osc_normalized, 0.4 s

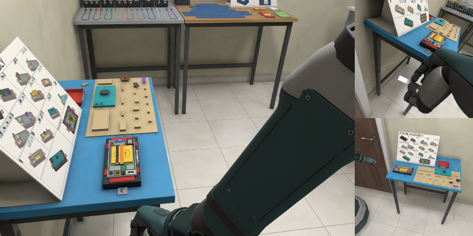R 339 431 42, -17 37 -91, 91 42 0, 0, tips 17 35 106, 19 54 108, 6 44 68. Base. Camera 16 322 542, 84 10 -53, 13 -99 3

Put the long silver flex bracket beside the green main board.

[0.473, 0.189, 0.006, 0.000, 0.003, -0.111, 1.00, 0.000, 0.000, 0.000, 0.000, 0.000, 0.000, 0.000, 0.000, 0.000, 0.000, 0.000, 0.000]
